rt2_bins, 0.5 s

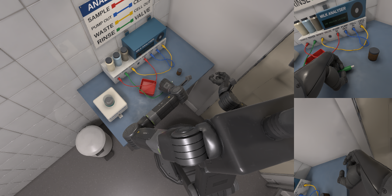R 359 -138 130, 87 31 -40, 26 -95 -18, 10, tips 17 30 106, 17 65 108, 7 44 74, -10 41 65, -22 39 59. L 408 101 9, 22 -28 -93, -83 -56 -3, 0, tips 17 -35 108, 19 -54 109, 7 -44 74, -10 -41 66, -21 -39 60. Base. Camera -9 366 958, 36 -11 -93, -26 -96 1

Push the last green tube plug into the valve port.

0 128 128 128 128 128 128 229 128 128 128 128 128 128 128 128 128 128 128 128 128 128 128 153 143 184 113 134 190 255 128 125 125 129 132 125 128 128 124 128 128 124 128 128 125 128 128 128
